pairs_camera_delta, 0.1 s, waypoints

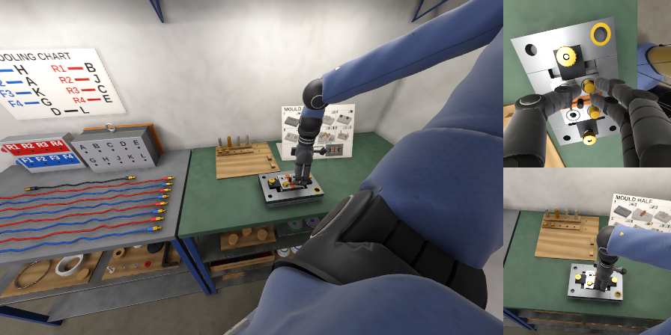R 207 49 744, 0 80 59, -10 59 -80, 17, tips 0 -21 176, 15 21 178, -15 16 177. Base. Head -44 40. Camera 608, 0 -76 -65

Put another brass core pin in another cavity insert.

position x=-10 y=-37 z=-18 rotation rx=+0.5 ry=+5.9 rz=+4.4 grip=+4 thumb thumb_x=+0 thumb_y=-2 thumb_z=+1 index index_x=+0 index_y=+2 index_z=+0 middle middle_x=+0 middle_y=+5 middle_z=+1 | base forward=+0 left=+0 turn_left=+0.1 | head pan=+0.8 tilt=+0.1
